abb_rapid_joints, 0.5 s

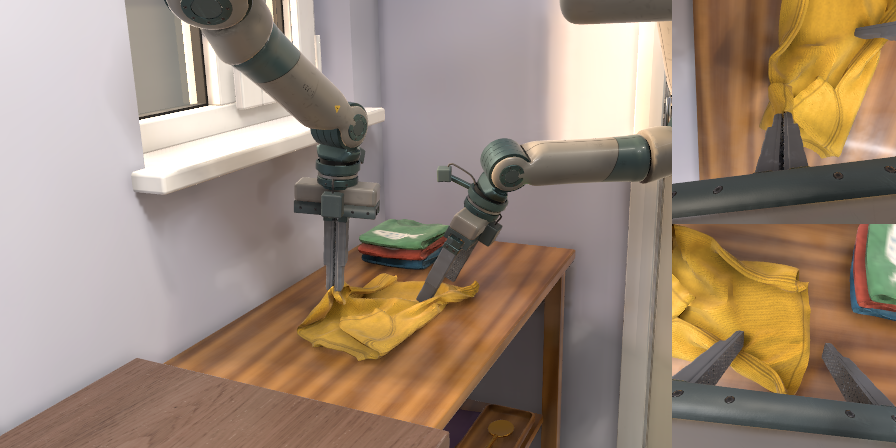R joints -16 19 -29 114 -10 -68 37, 394 -181 799, 47 -1 -88, 0 -100 2, 116. L joints 76 9 -129 96 -119 54 -150, 491 23 862, 9 0 -100, -95 -29 -8, 2. Torso joints 943. Base. Camera -99 1024 1285, 48 -83 -27, -87 -49 -5
T_ROB_R: MoveAbsJ [-15.7,18.5,-29.5,113.9,-9.7,-67.9,36.7], vmax, fine, tool0;
T_ROB_R: g_MoveTo 116.4;
T_ROB_L: MoveAbsJ [75.9,9.4,-128.6,96.2,-118.9,53.8,-149.6], vmax, fine, tool0;
T_ROB_L: g_MoveTo 2.1;
Set_torso [943.1];
Set_base [0.0,0.0,0.0];

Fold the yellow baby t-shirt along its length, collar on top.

T_ROB_R: MoveAbsJ [-15.7,18.4,-29.6,113.6,-10.1,-68.3,36.6], vmax, fine, tool0;
T_ROB_L: MoveAbsJ [73.6,9.0,-130.0,96.7,-121.3,53.0,-150.0], vmax, fine, tool0;
T_ROB_L: g_MoveTo 1.8;
Set_base [0.1,0.0,0.0];
